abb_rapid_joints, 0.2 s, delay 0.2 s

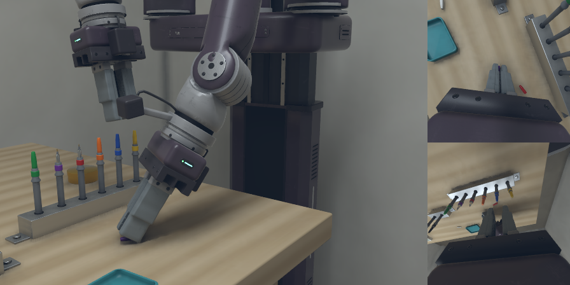R joints -25 39 36 62 18 37 -69, 494 62 145, 3 22 -98, -99 15 1, 19. L joints 6 55 47 54 93 22 51, 585 164 18, 45 -32 -83, -58 -82 0, 6. Torso joints 804. Camera 982 553 251, -81 -54 -22, -55 83 -1
T_ROB_R: MoveAbsJ [-25.4,38.7,36.3,62.1,17.6,37.2,-69.4], vmax, fine, tool0;
T_ROB_R: g_MoveTo 18.8;
T_ROB_L: MoveAbsJ [6.2,54.5,46.6,53.6,92.5,21.5,50.9], vmax, fine, tool0;
T_ROB_L: g_MoveTo 6.4;
Set_torso [804.3];

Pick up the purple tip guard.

T_ROB_R: MoveAbsJ [-19.6,43.7,32.7,58.8,25.2,45.8,-59.8], vmax, fine, tool0;
T_ROB_R: g_MoveTo 51.6;
T_ROB_L: MoveAbsJ [6.3,55.3,45.3,54.1,91.4,21.8,52.1], vmax, fine, tool0;
T_ROB_L: g_MoveTo 6.0;
